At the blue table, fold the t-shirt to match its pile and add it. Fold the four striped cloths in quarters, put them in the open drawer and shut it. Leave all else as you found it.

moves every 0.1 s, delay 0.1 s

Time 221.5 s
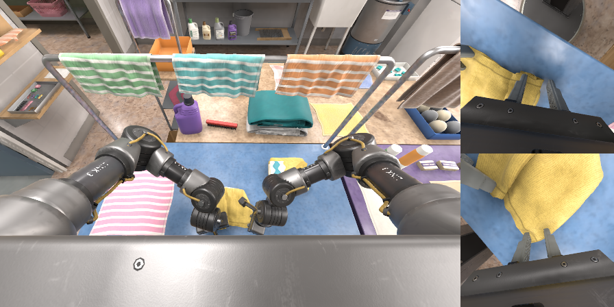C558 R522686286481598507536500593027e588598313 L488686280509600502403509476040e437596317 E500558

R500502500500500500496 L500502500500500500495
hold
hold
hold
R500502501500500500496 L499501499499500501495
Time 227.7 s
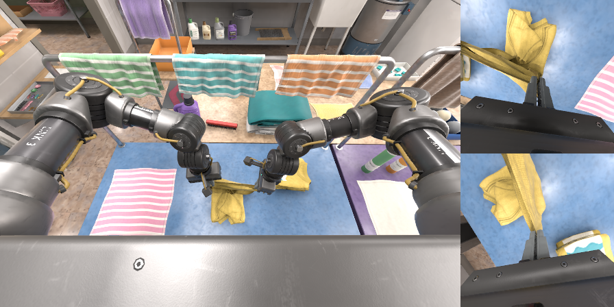C558 R527659314480598505518499598002e598570324 L483656315513599501401513492004e419565329 E500558

R500502519501499500500 L499502521502500500500
R500502522502499500500 L499502524502500500500
R500502524502499500500e498495502 L499503526502500500500
R500504526502499500500 L499504527502500500500
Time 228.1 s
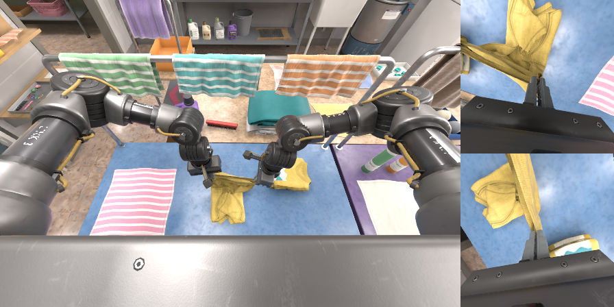C558 R527660322480598506517497599002e598569324 L483657323513599503401513493004e418564329 E500558

R499505527501498500500 L499506529502500500500
R499507528501499500500 L499508530502500500500
R500509529502499500500 L499510531502500500500
R500512530502499500500 L500514531502500499500
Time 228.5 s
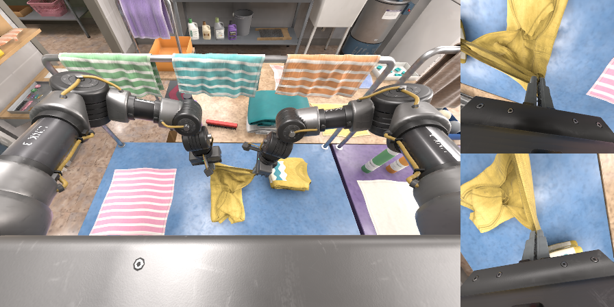C558 R527662333480598507515496599002e597568324 L482659335513599505401513493004e418564329 E500558

R500515529502499500500 L500518530e508506500
R500518527502499500500 L500521529502500500500
R500519526502499500500 L500521528503500500500
R500519524502499500500 L499521526
